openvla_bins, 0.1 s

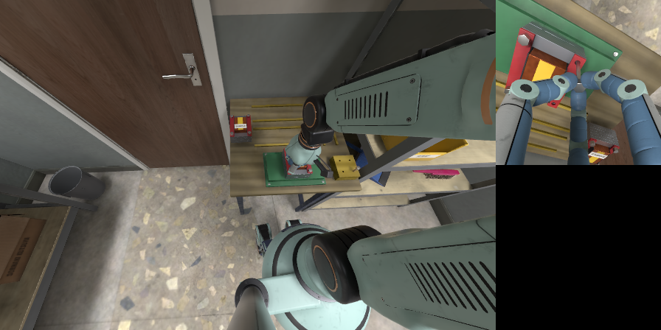R 154 1 556, -1 42 91, -100 0 -2, 6, tips 0 -10 146, 10 6 146, -11 6 146. Base. Camera 1492, 0 -42 -91

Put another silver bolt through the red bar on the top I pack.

128 131 134 128 128 128 20 128 128 128 128 128 128 128 128 128 128 128 128
